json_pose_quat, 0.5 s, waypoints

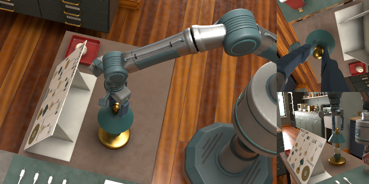R 529 476 1031, -1 0 -100, 98 -19 -1, 37. Base. Camera 187 976 2241, 22 -43 -88, -81 -58 8
{"arm": {"position": [0.529, 0.476, 1.031], "rotation": [0.004, -0.771, -0.637, 0.005], "gripper": 0.037}, "base": [0.000, 0.000, 0.000]}

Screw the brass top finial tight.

{"arm": {"position": [0.526, 0.491, 1.031], "rotation": [0.005, -0.367, -0.930, 0.004]}, "base": [0.000, -0.001, 0.000]}
